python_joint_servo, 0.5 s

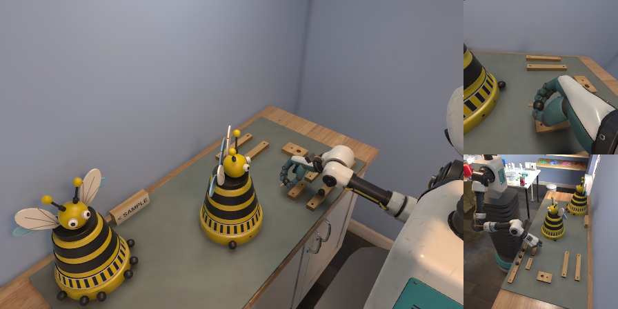R joints -4 35 110 27 -53 49, 481 -349 82, 28 39 -88, 89 -45 8, 18, tips 15 29 124, 24 62 125, 6 62 125, -10 43 56, -22 42 51. Torso joints 441. Base. Camera 46 447 928, 51 -58 -63, -76 -65 -1
arm.servo_j([-0.076, 0.606, 1.922, 0.477, -0.928, 0.855])
arm.gripper.move(0.018)
arm.move_thumb(0.015, 0.029, 0.124)
arm.move_index(0.024, 0.062, 0.125)
arm.move_middle(0.006, 0.062, 0.125)
arm.move_ring(-0.010, 0.043, 0.056)
arm.move_little(-0.022, 0.042, 0.051)
torso.move(0.441)
base.move(0.000, 0.000, 0.000)

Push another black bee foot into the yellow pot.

arm.servo_j([0.014, 0.412, 1.732, 0.726, -0.759, 0.644])
arm.gripper.move(0.004)
arm.move_thumb(0.016, 0.039, 0.122)
arm.move_index(0.023, 0.056, 0.124)
arm.move_middle(0.006, 0.058, 0.123)
arm.move_ring(-0.010, 0.042, 0.057)
arm.move_little(-0.022, 0.041, 0.051)
